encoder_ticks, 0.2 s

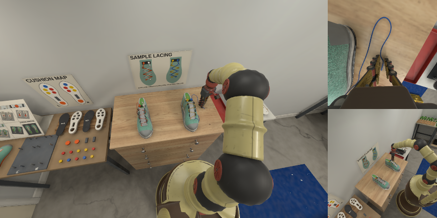R joints 21 6 54 70 0 51 -44, 573 -208 969, 0 0 -100, 37 -93 0, 14. Torso joints 247. Camera 43 186 1728, 57 -9 -82, -16 -99 0
2293,2116,2661,2840,2052,2624,1552,14,247

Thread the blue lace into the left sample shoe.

2293,2117,2663,2840,2051,2620,1555,8,246
